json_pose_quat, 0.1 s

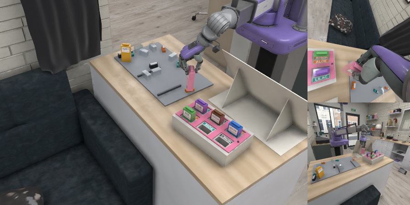R 696 161 1101, -14 3 -99, 79 -60 -13, 21, tips 15 26 122, 23 61 123, 6 62 123, -8 29 64, -17 31 57. Base. Camera 1454 959 1869, -44 -61 -65, -82 58 1
{"arm": {"position": [0.696, 0.161, 1.101], "rotation": [0.043, -0.892, -0.447, 0.056], "gripper": 0.021, "thumb": [0.015, 0.026, 0.122], "index": [0.023, 0.061, 0.123], "middle": [0.006, 0.062, 0.123], "ring": [-0.008, 0.029, 0.064], "little": [-0.017, 0.031, 0.057]}, "base": [0.000, 0.000, 0.000]}

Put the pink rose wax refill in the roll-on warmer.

{"arm": {"position": [0.713, 0.208, 1.110], "rotation": [0.038, -0.851, -0.519, 0.061], "gripper": 0.006, "thumb": [0.017, 0.043, 0.117], "index": [0.022, 0.054, 0.121], "middle": [0.006, 0.055, 0.120]}}
